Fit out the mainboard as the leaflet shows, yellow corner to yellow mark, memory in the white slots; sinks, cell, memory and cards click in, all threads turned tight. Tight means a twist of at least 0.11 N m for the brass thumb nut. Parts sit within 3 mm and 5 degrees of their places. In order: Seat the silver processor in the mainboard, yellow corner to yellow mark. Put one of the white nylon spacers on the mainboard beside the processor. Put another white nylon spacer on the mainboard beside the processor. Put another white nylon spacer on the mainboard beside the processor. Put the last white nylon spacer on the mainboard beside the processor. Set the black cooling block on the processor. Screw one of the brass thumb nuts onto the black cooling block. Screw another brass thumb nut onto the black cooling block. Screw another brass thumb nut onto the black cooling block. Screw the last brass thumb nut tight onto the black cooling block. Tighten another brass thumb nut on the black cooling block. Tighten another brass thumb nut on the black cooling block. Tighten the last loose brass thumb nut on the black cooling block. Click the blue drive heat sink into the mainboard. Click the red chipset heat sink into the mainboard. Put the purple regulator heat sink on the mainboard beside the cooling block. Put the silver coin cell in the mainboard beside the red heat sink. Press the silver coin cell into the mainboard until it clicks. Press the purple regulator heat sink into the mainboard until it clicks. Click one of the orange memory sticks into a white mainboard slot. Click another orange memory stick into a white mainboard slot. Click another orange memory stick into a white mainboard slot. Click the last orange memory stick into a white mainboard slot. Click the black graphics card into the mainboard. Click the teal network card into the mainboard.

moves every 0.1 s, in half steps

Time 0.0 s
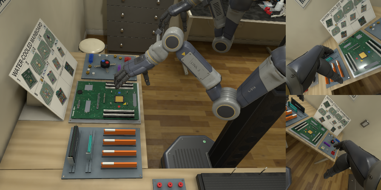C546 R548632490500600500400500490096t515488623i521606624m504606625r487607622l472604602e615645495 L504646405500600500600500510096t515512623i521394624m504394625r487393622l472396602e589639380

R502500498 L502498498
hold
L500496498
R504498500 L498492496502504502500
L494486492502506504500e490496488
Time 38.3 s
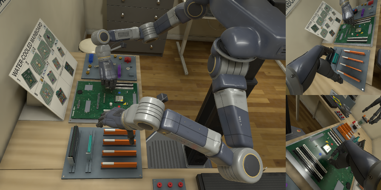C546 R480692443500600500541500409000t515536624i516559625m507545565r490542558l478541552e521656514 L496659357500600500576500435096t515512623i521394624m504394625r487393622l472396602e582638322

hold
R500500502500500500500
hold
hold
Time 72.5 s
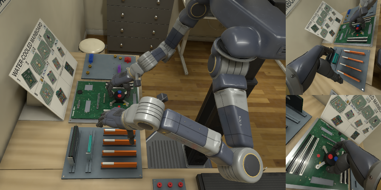C546 R490695434501600500400501509062t516508625i525585625m507585625r490540559l478541553e545673499 L496659357500600500576500435096t515512623i521394624m504394625r487393622l472396602e582638322

Rt499500500r500499504l501498506
Rr500500503
R502490502r500500502l500499504
R502474502r500500502l500500502
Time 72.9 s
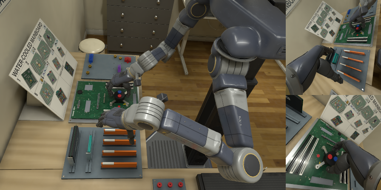C546 R490693434502600500400502509062t515508625i524585625m507585625r490540563l478539559e545672499 L496659357500600500576500435096t515512623i521394624m504394625r487393622l472396602e582638322

R500462502r500500502
R500458502r500500502
R502468502r500500502
hold
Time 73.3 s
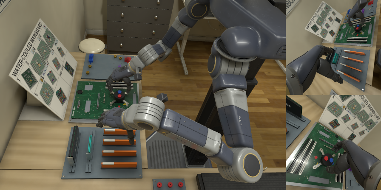C546 R490686434501600500400501509062t515508625i524585625m507585625r490540566l478539560e540671498 L496659357500600500576500435096t515512623i521394624m504394625r487393622l472396602e582638322

R502496502
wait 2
Ri500501500m500499500
Rt500496500i498507501m499488496
Rt500488500i495514500m498470481
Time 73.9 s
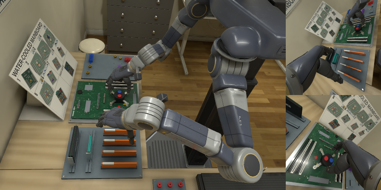C546 R490686434501600500400501509063t515506625i522590626m506576623r490540566l478539560e540671497 L496659357500600500576500435096t515512623i521394624m504394625r487393622l472396602e582638322

Rt500483499i493517499m499465463
Rt501485498i494513497m501474461
Ri496506498m501489474
hold
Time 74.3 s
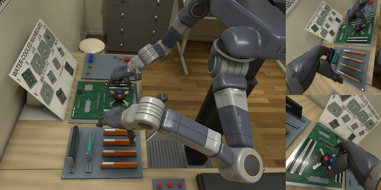C546 R490686434501600500400501509071t515489623i515605623m506544580r490540566l478539560e540671497 L496659357500600500576500435096t515512623i521394624m504394625r487393622l472396602e582638322

Rm500499494
Rm500500495
hold
hold
hold
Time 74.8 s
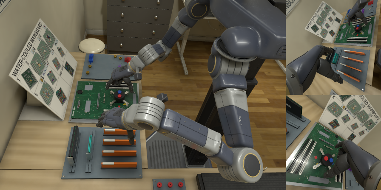C546 R490686434501600500400501509072t516488623i515605623m506544574r490540566l478539560e540671497 L496659357500600500576500435096t515512623i521394624m504394625r487393622l472396602e582638322

R490496514500490500500t499511502i500488502
R473494529500478500500t499517502i500481502e507500528
R451494549500464500500t499516501i500484501
R434496568500450500500t500511500i500488500
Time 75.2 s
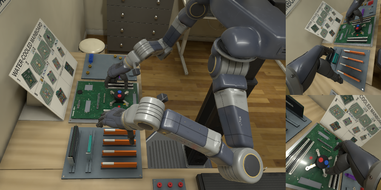C546 R484685440502600501400502493048t515503625i515588625m506544574r490540566l478539560e542671503 L496659357500600500576500435096t515512623i521394624m504394625r487393622l472396602e582638322

R426500576498444500500t500510500i500488500
R424500576498442502500t500513500i500488500
R426498576498442502500t500511500i500488500
R426498576500442502500t500509500i500493500e462464559
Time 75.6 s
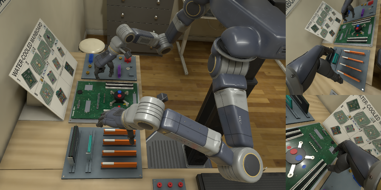C546 R467685456502600500412502452027t515517625i515574625m506543574r490540566l478539560e542668514 L496659357500600500576500435096t515512623i521394624m504394625r487393622l472396602e582638322

R426500574500442502500t500509500i500495500e450454560
R426500574498442500500t500501499i500496499
R430500572498442500500t501510497i501486497m500500498r500500498l501500499
R436500566498446502500t500503499i500497499m500500501r500501500l501500500
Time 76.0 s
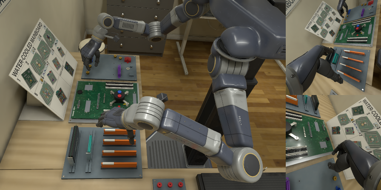C546 R450686473501600501441501419015t515524624i515566624m506543573r490540566l479539559e530657525 L496659357500600500576500435096t515512623i521394624m504394625r487393622l472396602e582638322

R455514545498464502500t501512498i501491498m500500499r500500498l500500499
R479528523498482502500t500498502i499505502m500500501r500500501l500500501
R494538508t500503500i500497500r499500500l500500499
R502540502t499495501i499506501r500500501l500500501
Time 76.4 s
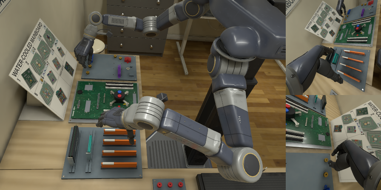C546 R443691479500600500456500410009t515529624i515564625m506543574r490540565l479539559e524653525 L496659357500600500576500435096t515512623i521394624m504394625r487393622l472396602e583638322

R504534500
R502524500
R502512500
hold
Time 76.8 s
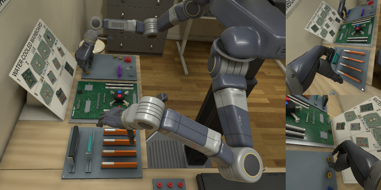C546 R443697479500600500456500410014t515527624i515567625m506543574r490540566l478539560e526654524 L496659357500600500576500435096t515512623i521394624m504394625r487393622l472396602e582638322

hold
hold
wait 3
R502512502
R500524502
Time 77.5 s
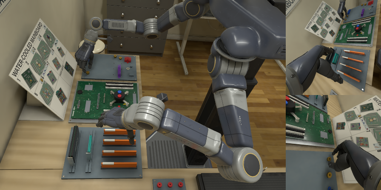C546 R443698479500600500456500410014t515526624i515567625m506543574r490540566l479539560e526655524 L496659357500600500576500435096t515512623i521394624m504394625r487393622l472396602e582638322

R502526500
R502520500
hold
R502502502
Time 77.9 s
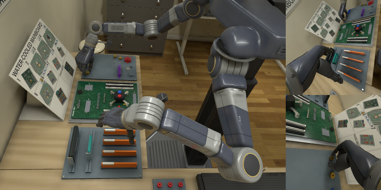C546 R443702479500600500456500410014t515526624i515567625m506543574r490540566l479539560e526656523 L496659357500600500576500435096t515512623i521394624m504394625r487393622l472396602e582638322

hold
hold
Rt500504500i500497500
R502498500t500505500
Ri500497500
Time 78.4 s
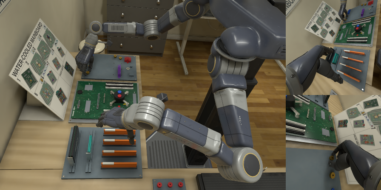C546 R443702479500600500456500410009t515530624i515565625m506543574r490540566l479539560e526656523 L496659357500600500576500435096t515512623i521394624m504394625r487393622l472396602e582638322

Rt500504500i500496500
Rt500503500
Rt500503500i500496500
Rt500499500i500499500
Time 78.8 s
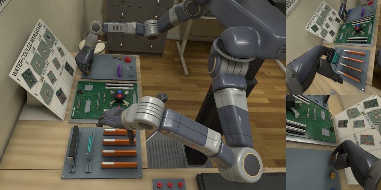C546 R443702479500600500456500410005t515533624i515562626m506543574r490540566l479539560e526656523 L496659357500600500576500435096t515512623i521394624m504394625r487393622l472396602e582638322

Rt501504499i501495499l500500499
Rt501510497i501490497m500500497r500500497l501500497
Rt501514496i502487496
Rt501513496m500500497r500500497l501501497
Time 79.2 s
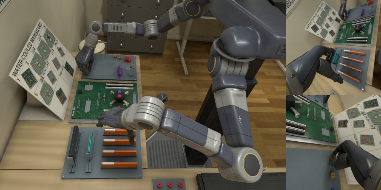C546 R443702479500600500456500410003t515534624i516560625m506543571r490540563l479539557e526656523 L496659357500600500576500435096t515512623i521394624m504394625r487393622l472396602e582638322

Rt501514496i502487496m500500497r500500497l501500497
Rm500500497r500500497l500500498
Rm500500497r500500497l500500498
Rm500500497r500500497l500500498
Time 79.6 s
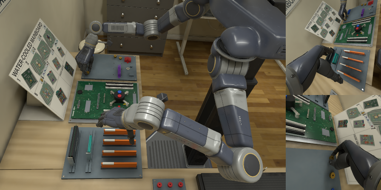C546 R443702479500600500456500410003t515534624i515561625m506544568r490540560l479540554e526656523 L496659357500600500576500435096t515512623i521394624m504394625r487393622l472396602e582638322

R502498502
R502488502i502487495m500500497r500501498l500501498
R502474500
R502460500
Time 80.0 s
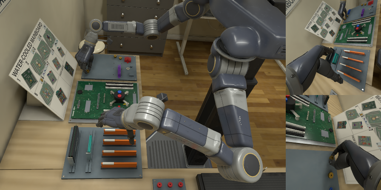C546 R443697479500600500456500410003t515534624i516561625m506544564r490541557l479541552e526655523 L496659357500600500576500435096t515512623i521394624m504394625r487393622l472396602e582638322

R502450502m500501498r499501499l500501499e488482514
R502444502
R506446498500498500500
R521458481500494500500r500502499
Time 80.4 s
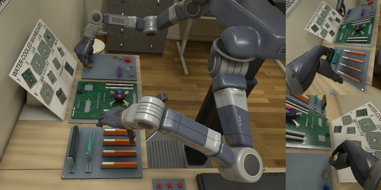C546 R444687478500600500457500410004t515534624i516561625m506545563r490541557l478541551e524652526 L496659357500600500576500435096t515512623i521394624m504394625r487393622l472396602e582638322

R541474463500492500500
R558488446500488500500
R570496436500484500500
R574498432500484498500
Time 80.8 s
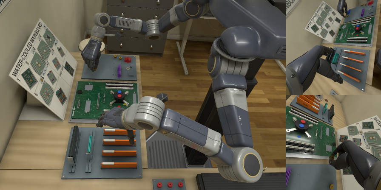C546 R457685466500600500466500406004t515534624i516561625m506545563r490543556l478541551e528656524 L496659357500600500576500435096t515512623i521394624m504394625r487393622l472396602e582638322

R574500432500484498500e518520489
R574500432500484500500e518518487
R574500434498484500500e516518484
R574498432498484500500
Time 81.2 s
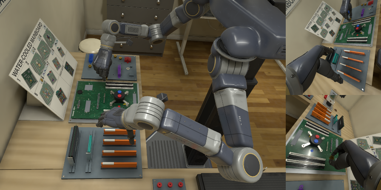C546 R473685451500600500478500402004t515534624i516561625m506545563r490543556l478541551e532661521 L496659357500600500576500435096t515512623i521394624m504394625r487393622l472396602e582638322

R576498432500484500500
R576500434500484498500
R574500434500484498500
R574498432500484500500
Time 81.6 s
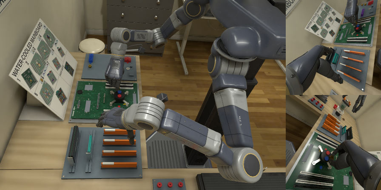C546 R490685435500600501490501400004t515534624i516561625m506545563r490543556l478541551e534664516 L496659357500600500576500435096t515512623i521394624m504394625r487393622l472396602e582638322

R570500436498484500500
R557508450498488500500
R539514467500492500500
R522522483e506504496
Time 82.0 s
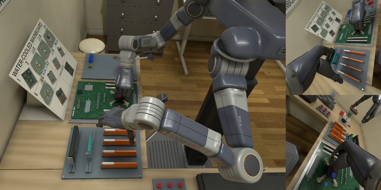C546 R500687425500600500498500400004t515534624i516561625m506545563r490543556l478541551e535666512 L496659357500600500576500435096t515512623i521394624m504394625r487393622l472396602e582638322

R508528496e512504502
R502526502498500500500
R500518502
R500510504
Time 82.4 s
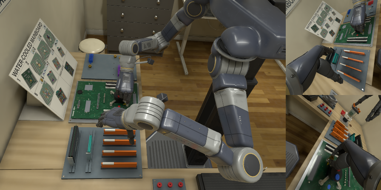C546 R501693425500600500499500400004t515534624i516561625m506545563r490543556l478541551e537667512 L496659357500600500576500435096t515512623i521394624m504394625r487393622l472396602e582638322

hold
hold
R502498502
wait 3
R502500502
R500504502
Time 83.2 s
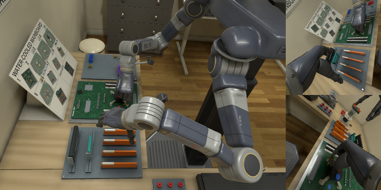C546 R501693425500600500498500400004t515534624i516561625m506545563r490543556l478541551e538667512 L496659357500600500576500435096t515512623i521394624m504394625r487393622l472396602e582638322

R500506502
R502508502
R502508502
R502506502
